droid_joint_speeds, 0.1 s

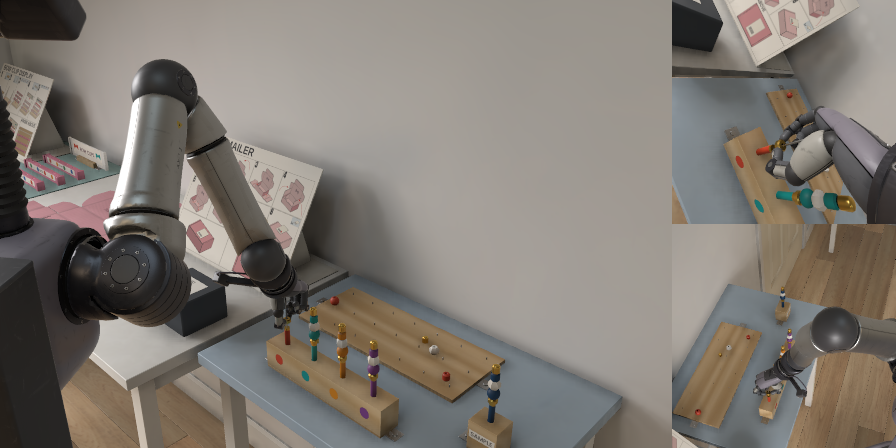R joints 136 -10 -25 137 -30 39 39, 399 -257 90, -1 0 -100, 97 -23 -1, 6, tips 14 24 90, 15 49 92, 5 36 59, -8 34 53. Torso joints 786. Base. Camera -625 -527 764, 90 16 -41, 17 -99 -1

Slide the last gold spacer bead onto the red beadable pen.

[-0.02, 0.01, 0.00, -0.02, 0.00, 0.01, 0.00, 0.95, 0.000, 0.000, 0.000, 0.000, 0.000, 0.000, 0.000, 0.000, 0.000, 0.000, 0.000, 0.000, 0.003, 0.000, 0.000, 0.00]
